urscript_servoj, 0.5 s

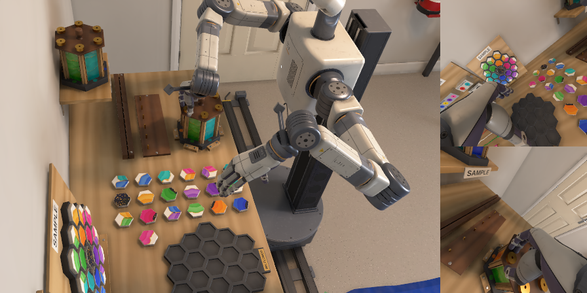R joints 109 -12 -105 70 102 -115 160, 495 67 163, 0 0 -100, 9 -100 0, 34, tips 15 22 124, 24 72 125, 6 71 125, -10 40 66, -21 40 59. L joints 86 93 -50 105 92 -89 13, 429 499 308, 0 0 -100, -100 0 0, 96, tips 15 12 123, 21 -106 124, 4 -106 125, -13 -107 122, -28 -104 102. Torso joints 624. Base. Camera 723 1140 1197, -22 -64 -74, -97 21 11
servoj([1.9011, -0.2106, -1.8291, 1.2177, 1.7850, -2.0058, 2.7983]) # right
rq_move(164) # right
set_thumb([0.015, 0.022, 0.124]) # right
set_index([0.024, 0.072, 0.125]) # right
set_middle([0.006, 0.071, 0.125]) # right
set_ring([-0.010, 0.040, 0.066]) # right
set_little([-0.021, 0.040, 0.059]) # right
servoj([1.5028, 1.6241, -0.8724, 1.8351, 1.6012, -1.5478, 0.2231]) # left
rq_move(0) # left
set_thumb([0.015, 0.012, 0.123]) # left
set_index([0.021, -0.106, 0.124]) # left
set_middle([0.004, -0.106, 0.125]) # left
set_ring([-0.013, -0.107, 0.122]) # left
set_little([-0.028, -0.104, 0.102]) # left
set_torso([0.624])
set_base([0.000, 0.000, 0.0000])

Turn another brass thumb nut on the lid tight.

servoj([1.9095, -0.0065, -1.7479, 1.6626, 1.3767, -1.7599, 2.1962]) # right
rq_move(163) # right
set_index([0.024, 0.071, 0.125]) # right
set_ring([-0.010, 0.040, 0.065]) # right
set_little([-0.021, 0.039, 0.060]) # right
set_base([0.000, 0.000, 0.0003])
